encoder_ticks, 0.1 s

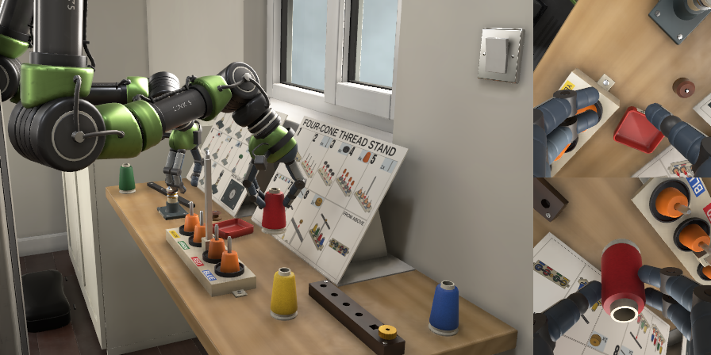R joints -28 -14 116 -30 -73 -114, 418 -84 168, 11 18 -98, -84 54 1, 32, tips 0 -25 145, 12 23 146, -12 25 146. L joints -8 -31 120 -32 -64 -124, 316 240 121, 0 0 -100, 77 64 0, 42, tips 0 30 145, 12 -29 146, -12 -29 146. Torso joints 726. Base. Camera 28 -1095 513, 33 90 -27, 94 -34 1
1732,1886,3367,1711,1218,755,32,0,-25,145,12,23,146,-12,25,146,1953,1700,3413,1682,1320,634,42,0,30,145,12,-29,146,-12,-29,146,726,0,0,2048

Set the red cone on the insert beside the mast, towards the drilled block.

1627,1834,3451,1724,1195,733,17,0,-13,141,12,13,144,-12,15,144,1952,1699,3414,1682,1320,634,42,0,29,145,12,-29,146,-12,-29,146,726,0,0,2048
